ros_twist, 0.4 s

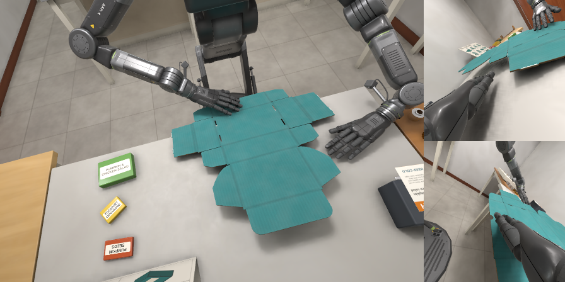R 254 -112 758, 6 17 -98, 32 93 18, 29, tips 55 104 74, 26 144 97, 4 154 101, -18 146 96, -40 121 88. L 526 280 765, 13 -35 -93, -33 87 -38, 28, tips 56 -104 75, 26 -141 101, 5 -153 102, -18 -145 97, -40 -120 88. Base. Camera 797 -138 1467, -49 -2 -87, 18 98 -12

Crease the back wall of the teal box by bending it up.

right_twist: {linear: {x: 0.001, y: 0.001, z: -0.001}, angular: {x: 0.00, y: 0.00, z: 0.00}}
right_gripper: {position: 0.029}
right_thumb: {thumb_x: 0.000, thumb_y: 0.000, thumb_z: 0.000}
right_index: {index_x: 0.000, index_y: 0.000, index_z: 0.000}
right_middle: {middle_x: 0.000, middle_y: -0.005, middle_z: 0.006}
right_ring: {ring_x: 0.002, ring_y: -0.002, ring_z: 0.002}
right_little: {little_x: 0.000, little_y: 0.003, little_z: -0.003}
left_twist: {linear: {x: 0.013, y: -0.060, z: -0.002}, angular: {x: -0.01, y: -0.02, z: -0.03}}
left_gripper: {position: 0.028}
left_thumb: {thumb_x: 0.000, thumb_y: 0.000, thumb_z: 0.000}
left_index: {index_x: 0.000, index_y: 0.000, index_z: 0.000}
left_middle: {middle_x: 0.000, middle_y: 0.000, middle_z: 0.000}
left_ring: {ring_x: 0.000, ring_y: 0.000, ring_z: 0.000}
left_little: {little_x: 0.000, little_y: 0.000, little_z: 0.000}
cmd_vel: {linear: {x: 0.000, y: 0.000}, angular: {z: 0.000}}
